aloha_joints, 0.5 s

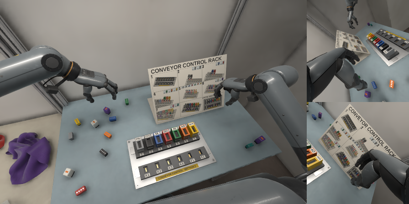R joints -17 48 18 126 61 -74 -9, 450 -404 1067, 0 -1 -100, 93 36 0, 37, tips 17 20 124, 26 74 124, 6 74 125, -13 40 67. L joints 63 72 -61 116 107 -55 -35, 519 112 1122, 2 0 -100, -10 100 0, 70, tips 17 -3 124, 27 -90 125, 6 -90 124, -13 -40 67. Torso joints 804. Base. Camera 123 -15 1552, 61 -13 -79, -20 -98 0
[1.096, 1.254, -1.070, 2.016, 1.873, -0.961, -0.605, 0.73, 0.017, -0.003, 0.124, 0.027, -0.090, 0.125, 0.006, -0.090, 0.124, -0.013, -0.040, 0.067, -0.291, 0.844, 0.316, 2.207, 1.064, -1.290, -0.152, 0.39, 0.017, 0.020, 0.124, 0.026, 0.074, 0.124, 0.006, 0.074, 0.125, -0.013, 0.040, 0.067, 0.804, 0.000, 0.000, 0.000]

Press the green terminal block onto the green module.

[1.011, 1.227, -1.113, 1.942, 1.894, -0.954, -0.802, 0.73, 0.017, -0.002, 0.124, 0.028, -0.090, 0.125, 0.006, -0.090, 0.124, -0.013, -0.040, 0.067, -0.293, 0.844, 0.317, 2.209, 1.062, -1.289, -0.151, 0.39, 0.017, 0.020, 0.124, 0.026, 0.073, 0.124, 0.006, 0.074, 0.125, -0.013, 0.041, 0.067, 0.804, 0.000, 0.000, 0.000]
